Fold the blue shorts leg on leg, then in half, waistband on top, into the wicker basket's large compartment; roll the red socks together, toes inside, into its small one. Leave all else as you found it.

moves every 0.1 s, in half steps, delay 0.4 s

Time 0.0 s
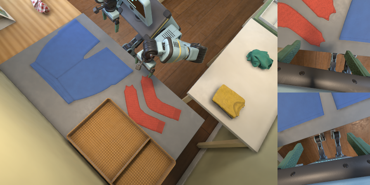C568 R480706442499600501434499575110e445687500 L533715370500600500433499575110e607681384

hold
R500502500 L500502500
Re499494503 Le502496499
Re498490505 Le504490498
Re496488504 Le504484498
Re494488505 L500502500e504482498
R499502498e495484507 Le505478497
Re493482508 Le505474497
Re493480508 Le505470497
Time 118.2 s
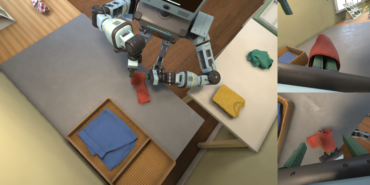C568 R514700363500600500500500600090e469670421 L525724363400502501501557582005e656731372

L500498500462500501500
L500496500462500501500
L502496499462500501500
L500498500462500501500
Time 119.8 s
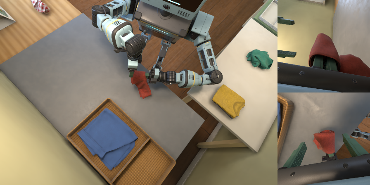C568 R514700363500600500500500600090e469670421 L525722363400502501502599485005e656724370

hold
hold
hold
hold
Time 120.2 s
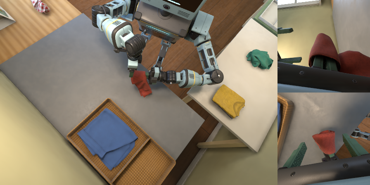C568 R514700363500600500500500600090e469670421 L525721363400502500502595469005e656724370

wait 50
L500500500487502496500
L500500500474502493500
L500500500469502491500
L500500500469502491500
L500500500467504492500
L500500500469504491500
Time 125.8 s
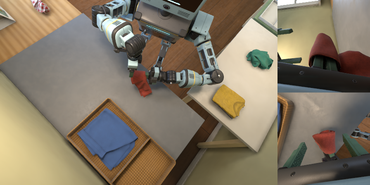C568 R514700363500600500500500600090e469670421 L525721362400504501503593463005e656721369

L500500500469504491500
L500502500469506491500
L500500500470506493500
L500500500470506493500
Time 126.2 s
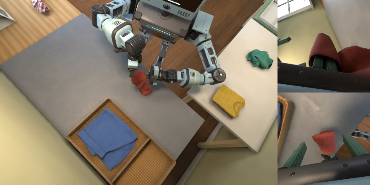C568 R514700363500600500500500600090e469670421 L525721363401511501508581442005e656715368

L501500502469508491500e498476496
L500500500469508491500
L500500500458510497500
L500500500445512501500
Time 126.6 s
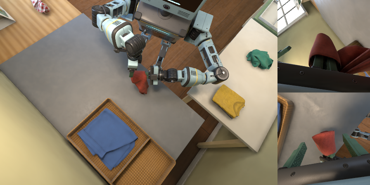C568 R514700363500600500500500600090e469670421 L525721363402517502510565425005e656709367

L500500500443514502500
L500500500445514503500e495470498
L500500500450512503500e492434497
L500500500454510503500e492428497
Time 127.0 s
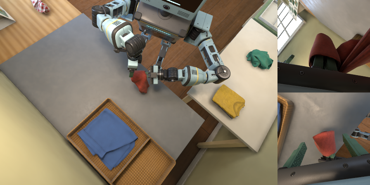C568 R514700363500600500500500600090e469670421 L525721363403523503507540409005e655706366

L502500499458510501500
L502502499453510501500
L499500498445512503500
L499500498441514503500
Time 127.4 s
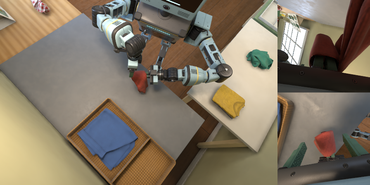C568 R514700363500600500500500600090e469670421 L525721363403522503497501400005e654694366

L498498501439514504500
L500498500439514504500
L502500499438514502500
L500498500438514502500
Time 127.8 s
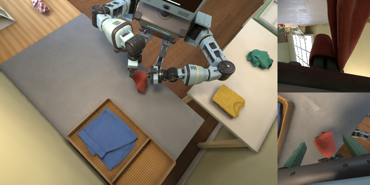C568 R514700363500600500500500600090e469670421 L525722362403522503489464407005e653692366

L498500501439514504500
L500500500439514504500
L501498497439514504500
L500498500456510502500
